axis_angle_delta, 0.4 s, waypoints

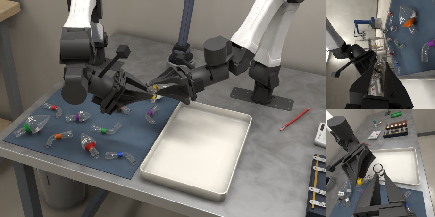R 428 51 174, -33 81 -48, 94 32 -10, 14. L 336 29 131, 62 -75 -23, 2 30 -95, 28. Camera 1228 365 738, -77 -26 -58, -35 94 4

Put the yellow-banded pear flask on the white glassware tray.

right position: -1.1 -0.6 -0.1; rotation: 0.44 -0.89 -0.13 2.1; gripper: 0.4
left position: -0.4 -0.4 -0.3; rotation: 0.79 -0.19 -0.58 0.9; gripper: 1.8
